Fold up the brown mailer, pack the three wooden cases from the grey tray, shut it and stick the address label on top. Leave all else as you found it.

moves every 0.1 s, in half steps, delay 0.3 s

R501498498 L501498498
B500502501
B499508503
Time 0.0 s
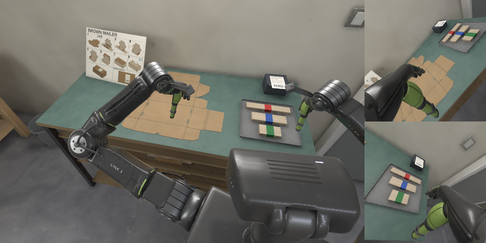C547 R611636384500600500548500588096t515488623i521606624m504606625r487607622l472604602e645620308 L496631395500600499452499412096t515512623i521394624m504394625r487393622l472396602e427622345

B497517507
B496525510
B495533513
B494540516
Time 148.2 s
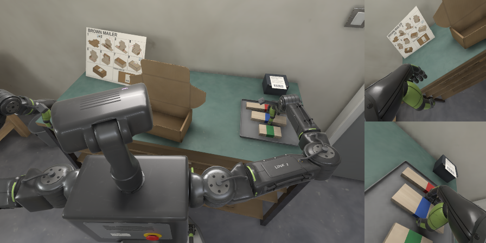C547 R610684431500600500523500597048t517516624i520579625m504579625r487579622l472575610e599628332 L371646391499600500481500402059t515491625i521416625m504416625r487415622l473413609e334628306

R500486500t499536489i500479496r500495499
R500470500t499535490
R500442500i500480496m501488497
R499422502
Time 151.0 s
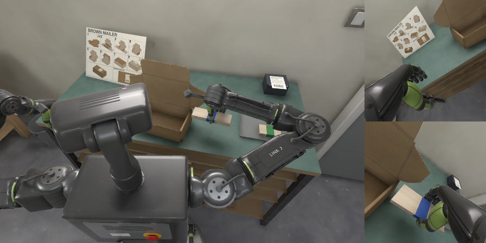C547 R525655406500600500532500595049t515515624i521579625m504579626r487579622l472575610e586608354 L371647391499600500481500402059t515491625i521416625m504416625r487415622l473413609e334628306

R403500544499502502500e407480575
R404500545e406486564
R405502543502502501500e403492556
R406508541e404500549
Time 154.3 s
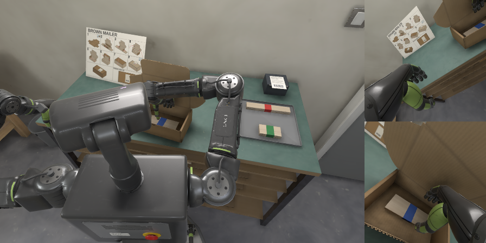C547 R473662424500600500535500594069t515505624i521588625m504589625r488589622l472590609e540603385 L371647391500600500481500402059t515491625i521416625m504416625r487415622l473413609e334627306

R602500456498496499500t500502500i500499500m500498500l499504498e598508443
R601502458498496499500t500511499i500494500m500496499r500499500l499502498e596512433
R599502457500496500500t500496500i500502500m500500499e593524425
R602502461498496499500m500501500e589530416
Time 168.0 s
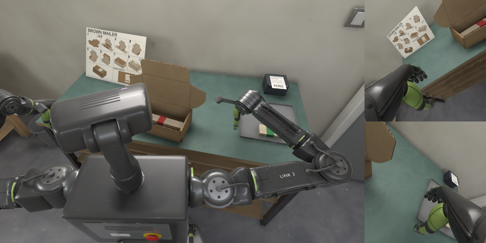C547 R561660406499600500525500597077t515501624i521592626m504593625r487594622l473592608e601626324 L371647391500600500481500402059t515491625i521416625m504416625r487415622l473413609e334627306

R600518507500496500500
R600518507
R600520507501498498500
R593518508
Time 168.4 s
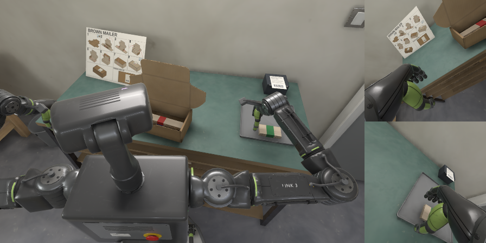C547 R583665408499600500524500597077t515501624i521592626m504593625r487594622l473592608e602632313 L371646391500600500481500402059t515491625i521416625m504416625r487415622l473413609e334627306

R557510503
R517500502
hold
R497498501
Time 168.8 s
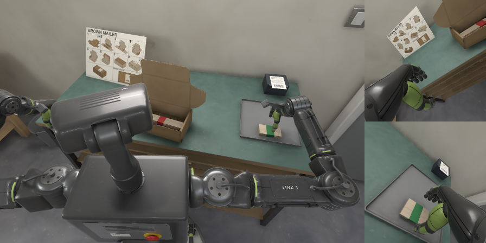C547 R604669409500600500522500597077t515501624i521592626m504593625r487594622l473592608e602633311 L371646391499600500481500402059t515491625i521416625m504416625r487415622l473413609e334627306

hold
hold
R499540502
R498576504
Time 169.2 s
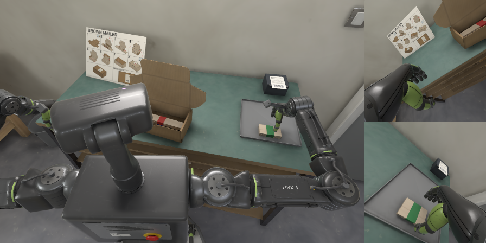C547 R605669409500600500522500597077t515501624i521592626m504593625r487594622l473592608e602633311 L371646391499600500481500402059t515491625i521416625m504416625r487415622l473413609e334627306

R499574502
R500552500
R500526500500502500500
hold
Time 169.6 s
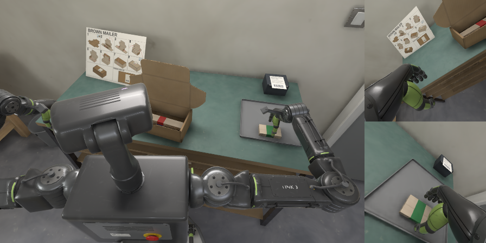C547 R605679410500600500522500598077t515501624i521592626m504593625r487594622l473592608e602633310 L371646391499600500481500402059t515491625i521416625m504416625r487415622l473413609e334627306

R497498501500500500500
Rt500507500i500496500m500494500r500495500l500494501
Rt500513500i500489500m500488500r500489500l500487501
Rt500513500m500488500r500489500
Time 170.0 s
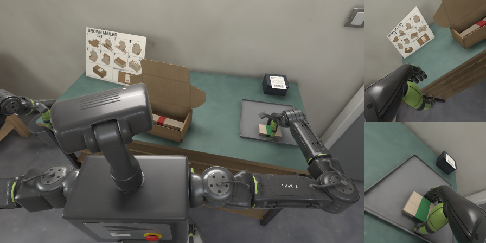C547 R605684410500600500523500597077t515501624i521592626m504593625r487594622l473592608e602633310 L371646391499600500481500402059t515491625i521416625m504416625r487415622l473413609e334627306

Rt500512500i500490500m500488500r500488500l499493499
Rt500501500i500501500m500500499r500494500l499501499
Rt501517498i500494499m500497499r500498500
Rt502535492i500486498m500493498r500496499
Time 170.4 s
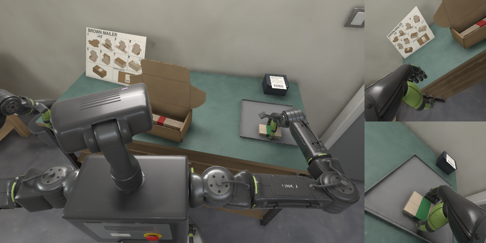C547 R605684410500600500523500597057t515511624i521583626m504583626r487583622l473579610e602633310 L371646391499600500481500402059t515491625i521416625m504416625r487415622l473413609e334627306

Rt503546486i500477496m500488498r501494499
Rr501494499
Rt502545486i500473495m501484497l500497500
hold
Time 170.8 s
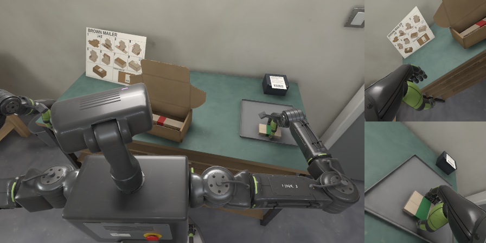C547 R605684410500600500523500597054t516514624i521583625m504582625r487582622l472581609e602633310 L371646391499600500481500402059t515491625i521416625m504416625r487415622l473413609e334627306

Rt502545485
Rt502545485i499474495
Rt502544486i499476495m500485497
Rt501542487
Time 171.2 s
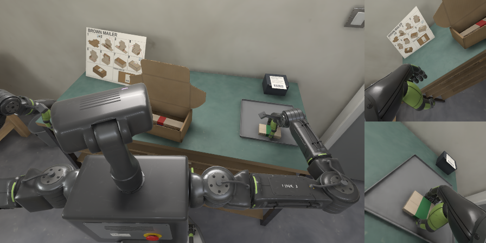C547 R605684410500600500523500597054t516513624i521582625m504582625r488582622l472578609e602633310 L371646391499600500481500402059t515491625i521416625m504416625r487415622l473413609e334627306

hold
Rt501541488i500477496m501486497
R499488502t501540488
R499472502i500478496
R499440502
R500420500
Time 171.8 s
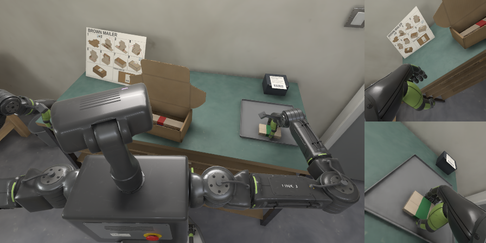C547 R605684410500600500523500597054t516513624i521582625m504582625r488582622l472578609e602633310 L371646391499600500481500402059t515491625i521416625m504416625r487415622l473413609e334627306

R499444502
R499480502
hold
Rt500539488
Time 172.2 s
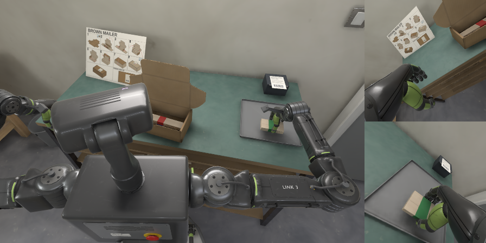C547 R605671410500600501523499597054t516513624i521582625m504582625r488582622l472578609e602632311 L371646391499600500481500402059t515491625i521416625m504416625r487415622l473413609e334627306

hold
hold
R501500503
hold
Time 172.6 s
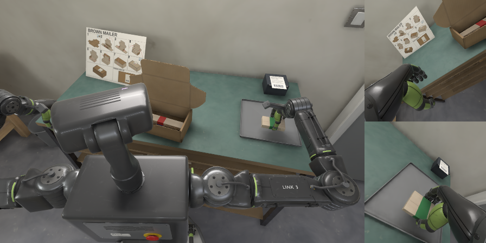C547 R605670410500600500523500597054t516513624i521582625m504582625r488582622l472578609e602632311 L371646391499600500481500402059t515491625i521416625m504416625r487415622l473413609e334627306

hold
hold
R456486497500502500500
R413474493
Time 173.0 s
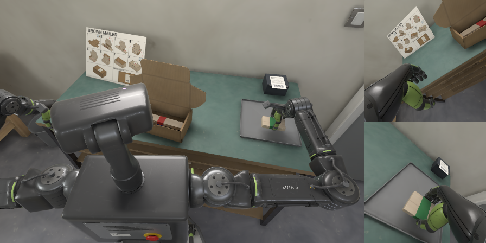C547 R605671410500600500523500597054t515513624i521582625m504582625r488582622l472578609e602632311 L371646391499600500481500402059t515491625i521416625m504416625r487415622l473413609e334627306

R399468490498504499500
R399468490498504499500
R401470491500504500500
R403472492500504500500
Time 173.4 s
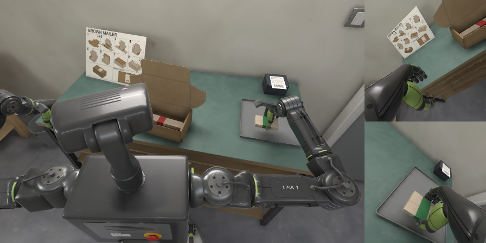C547 R593667409500600500524500597054t515513624i521582625m504582625r488582622l472578609e602632311 L371646391499600500481500402059t515491625i521416625m504416625r487415622l473413609e334627306

R403470492500504500500
R400470493
R399476495499504502500e493468562 Le502500501
R399484499e484460573
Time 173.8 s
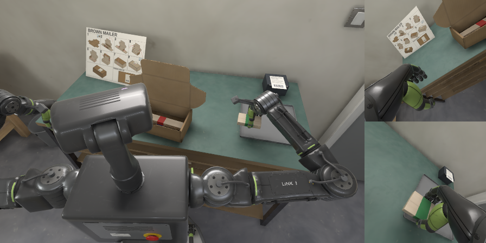C547 R571661406500600500527500596054t515513624i521582625m504582625r488582622l472578609e602630316 L371646391499600500481500402059t515491625i521416625m504416625r487415622l473413609e334627306

R399488504498502499500
R399494504498502499500
R398494505500504500500
R397494507
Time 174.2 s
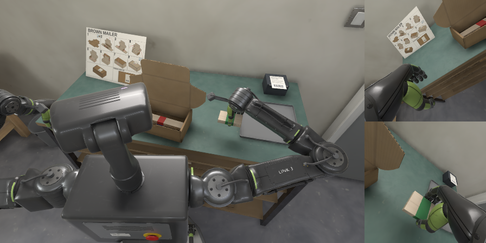C547 R546656404500600500530500595054t515513624i521582625m504582625r488582622l472578609e598622334 L371647391499600500481500402059t515491625i521416625m504416625r487415622l473413609e334628306

R397494512499502502500e439454595
R401496516499502502500e431456588
R403498526500502500500t502539489m500487497
R405500539502502501500
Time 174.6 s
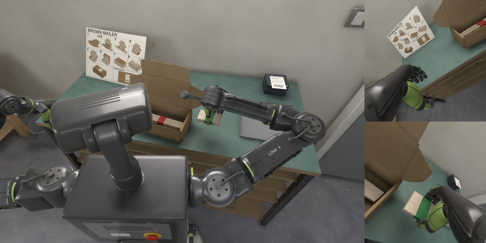C547 R525655405500600500532500595054t515513624i521582625m504582625r488582622l472578609e591615350 L371647391499600500481500402059t515491625i521416625m504416625r487415622l473413609e334628306

R407500544502502501500
R408500542500502500500e410484564
R409500541e406484555
R409502541502502501500e407492549
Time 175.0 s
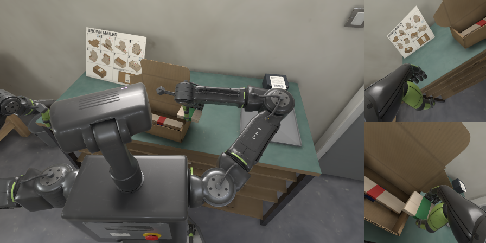C547 R501655413500600500534500594054t515513624i521582625m504582625r488582622l472578609e568607373 L371647391499600500481500402059t515491625i521416625m504416625r487415622l473413609e334628306

R410514539e407504544
R419530534e414514536
R445558523e443528527
R477580510
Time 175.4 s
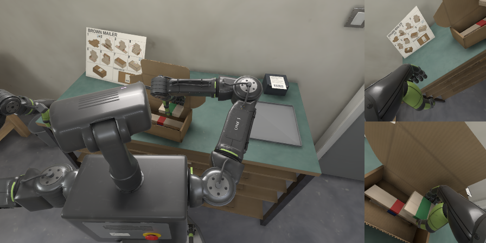C547 R482656420501600500535500594054t515513624i521582625m504582625r488582622l472578609e552605382 L371647391500600500481500402059t515491625i521416625m504416625r487415622l473413609e334628306

R495572502
R501550498t501530493i499484498m500490498r500496500
R504526497t500511499i500495500m500497500r500499500
Rt500499500i500501500m500501500r500501500l500501500
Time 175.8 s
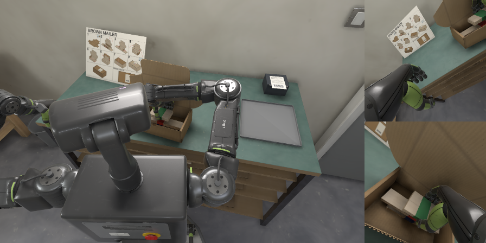C547 R471671424500600500535500594054t515513624i521582625m504582625r488582622l472578609e539613388 L371647392500600500481500402059t515491625i521416625m504416625r487415622l473413609e334628306

Rt500497500i500503500m500503500r500503500l500504500
R501498498t500496500i500505500m500505500r500505500l500506500
Rt500486500i500513500m500514500r500513500l501513499
Rt500489500i500510500m500510500r500508500l501510499
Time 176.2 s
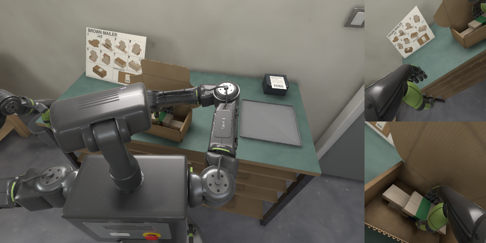C547 R472675424500600500535500594057t515511624i521583625m504583625r487583622l472578609e539615389 L371647391500600500481500402059t515491625i521416625m504416625r487415622l473413609e334628306

Rt500494500i500503500m500503500r500504500
Rt500501500l500502499
hold
Rt500502500l500501500
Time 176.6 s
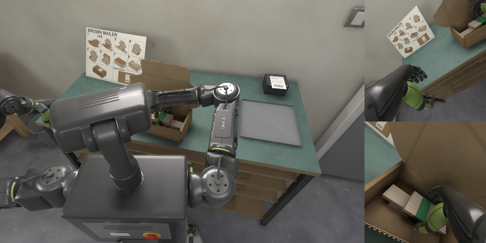C547 R472675424500600500535500594080t515499624i521595626m504595625r487593622l473591608e539615389 L371647391500600500481500402059t515491625i521416625m504416625r487415622l473413609e334628306

Rl500499501
R503494499l500499501
R503478499l500501500
R503458499
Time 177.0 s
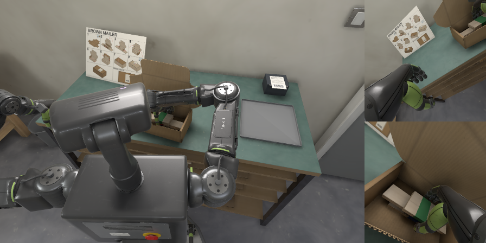C547 R472675424500600500535500594075t515501624i521592626m504592626r487592622l473593608e539615389 L371647391500600500481500402059t515491625i521416625m504416625r487415622l473413609e334628306

R505436498
R512422495e510456485
R521422482e519454481
R530430468500498500500e532464478
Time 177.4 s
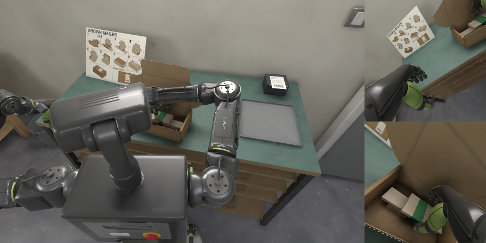C547 R472667424500600500535500594075t515502624i521592626m504592626r487592622l473593608e540611388 L371647391500600500481500402059t515491625i521416625m504416625r487415622l473413609e334628306

R546450459500492500500e552476473
R562470451500488500500e572486465
R570478448498486499500
R568478447498484499500
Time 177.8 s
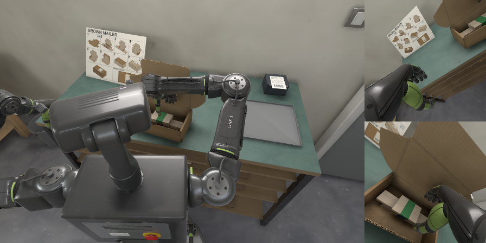C547 R477653420500600500533500594075t515502624i521592626m504592626r487592622l473594608e544604384 L371647391500600500481500402059t515491625i521416625m504416625r487415622l473413609e334628306

R568478447497486501500
R562480451497488501500
R538486470500492500500
hold
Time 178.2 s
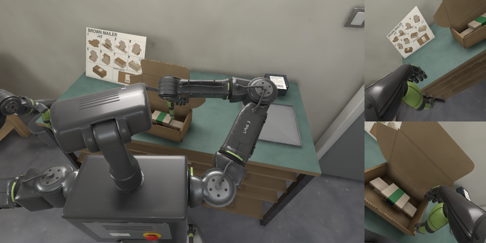C547 R494648407500600500522500598075t515502624i521592626m504592626r487592622l473594608e565603373 L371647391500600500481500402059t515491625i521416625m504416625r487415622l473413609e334628306

hold
hold
B500501499
B497507491
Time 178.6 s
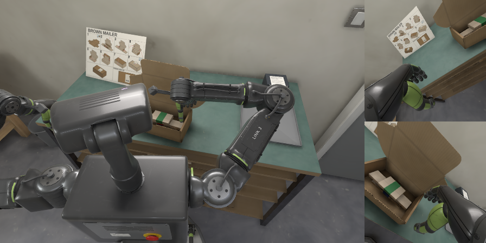C547 R499646404500600501518499598075t515502624i521592626m504592626r487592622l473594608e571604369 L371647391500600500481500402059t515491625i521416625m504416625r487415622l473413609e334628306

R503500499 B491519477
B486533462
B482544450
B479551442
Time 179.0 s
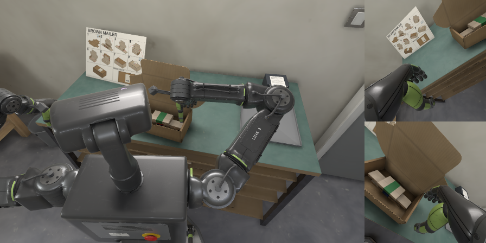C547 R499646403500600500520500598075t515502624i521592626m504592626r487592622l473594608e570603368 L371646393499600500479500402059t515491625i521416625m504416625r487415622l473413609e333628307

B478553439
B479552439
B482546445
B485537456
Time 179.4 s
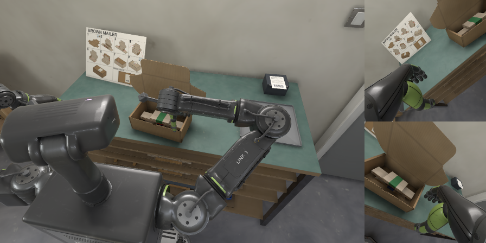C547 R492646387500600500538500593075t515502624i521592626m504592626r487592622l473594608e556603339 L364647400500600500462500407059t515491625i521416625m504416625r487415622l473413609e311628324

B490525471
B495512486
hold
hold
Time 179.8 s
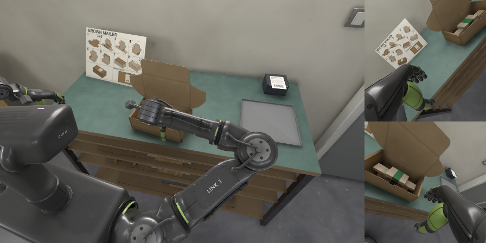C547 R486646377500600500549499587075t515502624i521592626m504592626r487592622l473594608e546604322 L361647407500600500450500413059t515491625i521416625m504416625r487415622l473413609e301628337

hold
hold
hold
hold
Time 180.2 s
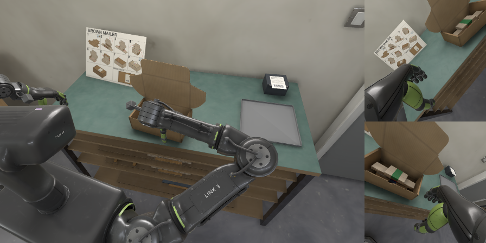C547 R487646376500600500550500586075t515502624i521592626m504592626r487592622l473594608e543604319 L363646407499600500449500414059t515491625i521416625m504416625r487415622l473413609e299628340

hold
hold
Lt502499500i500498500
Lt525486500i501488499m500491501r500498500
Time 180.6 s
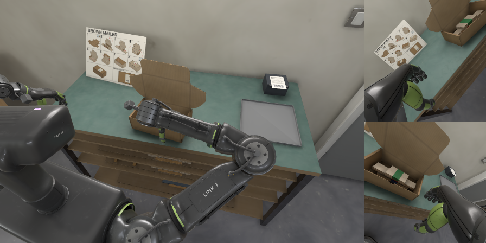C547 R486646376500600500550500586075t515502624i521592626m504592626r487592622l473594608e543604320 L362647408500600500449500414059t515491625i521416625m504416625r487415622l473413609e298628340

Lt549462489i503465491m500474501r500488499l498495498
Lt553440472i504454482m500450492r498465494l494486494
Lt528428456i504457476m500447482r496450482l490472484
Lt492437457i503478484m500459477r496458481l490473482
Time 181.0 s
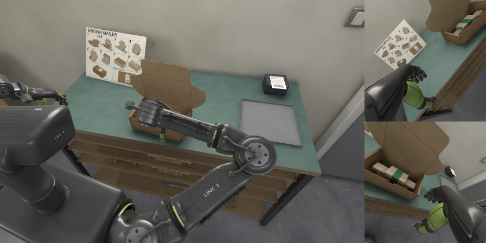C547 R486646376500600500550500586075t515502624i521592626m504592626r487592622l473594608e543604320 L362647408500600500449500414059t529485625i522409625m504411626r487414622l473413609e298628340

Lt482462474i501491492r497475482l493479482
Lt490486489i501494493m500491491
Lt495496497r499495494
Rt502501500i500501499 Lt497498500r500497497
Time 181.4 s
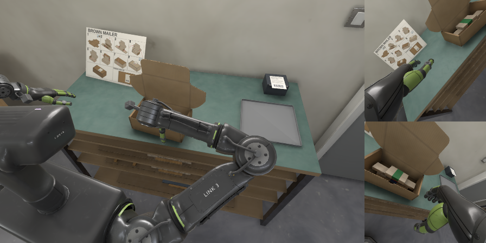C547 R486646376500600500550500586075t515502624i521592626m504592626r487592622l473594608e543604320 L362647408500600500449500414030t561401577i526362602m504350606r483360603l461382591e298628340

Rt525516501i501513497m500507500r500502500
Rt550541490i503529490m500522500r499514498l498504498
Rt554566472i504540481m500545489r498529494l494510495
Rt527578456i504533480m500550479r496543482l490522486 Lt501500500
